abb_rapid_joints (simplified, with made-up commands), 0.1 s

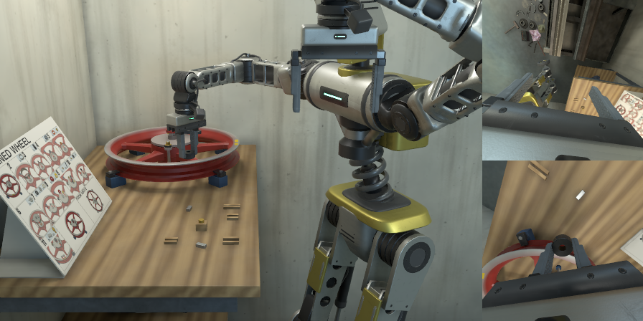R joints 70 84 -70 116 -92 91 -81, 355 -385 142, 0 0 -100, 93 37 0, 35. L joints 161 60 -126 95 -56 115 -85, 340 350 433, 0 0 -100, 89 -46 0, 110. Torso joints 465. Base. Camera 799 1035 616, -38 -87 -32, -92 40 -1
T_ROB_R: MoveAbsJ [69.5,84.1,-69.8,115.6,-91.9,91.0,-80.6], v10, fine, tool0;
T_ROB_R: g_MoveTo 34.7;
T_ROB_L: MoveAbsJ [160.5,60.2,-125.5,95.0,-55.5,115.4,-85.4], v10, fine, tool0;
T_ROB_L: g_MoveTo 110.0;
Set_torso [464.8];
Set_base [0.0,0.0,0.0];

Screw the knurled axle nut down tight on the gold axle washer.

T_ROB_R: MoveAbsJ [70.9,86.8,-67.9,112.9,-89.7,93.5,-87.8], v200, fine, tool0;
T_ROB_R: g_MoveTo 0.9;
T_ROB_L: MoveAbsJ [160.5,60.1,-125.5,95.0,-55.5,115.4,-85.4], v10, fine, tool0;
Set_base [0.1,0.0,0.0];
